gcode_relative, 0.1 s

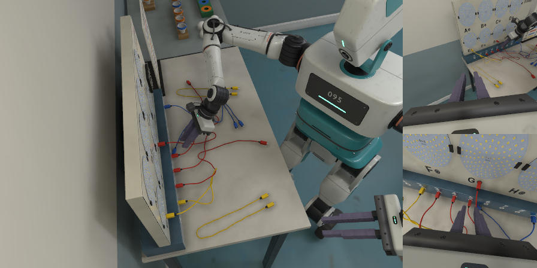R 507 -351 123, 52 -23 -82, -40 -92 0, 24. L 464 228 307, 56 -66 -50, -77 -64 0, 24. Base. Camera 829 247 1087, -33 -49 -81, -76 65 -8

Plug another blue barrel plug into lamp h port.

T1 G91 G1 X-13.1 Y-7.4 Z8.0 A0.1 B0.8 C6.9 S23.9
